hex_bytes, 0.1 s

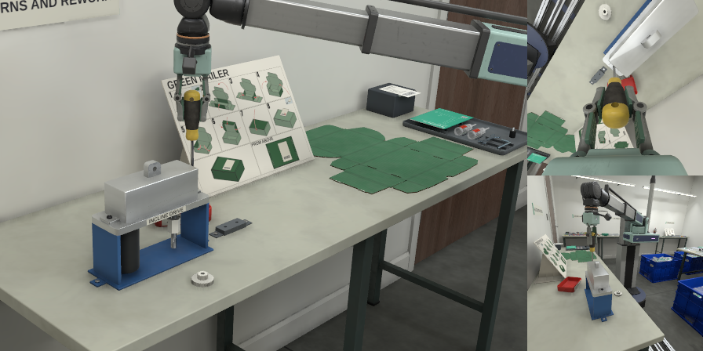R -118 504 1558, 0 100 0, -100 0 -5, 31. Camera 1581, 2 38 93, 100 -5 0

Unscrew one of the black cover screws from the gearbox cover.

7FC8027F5800801AC0B70
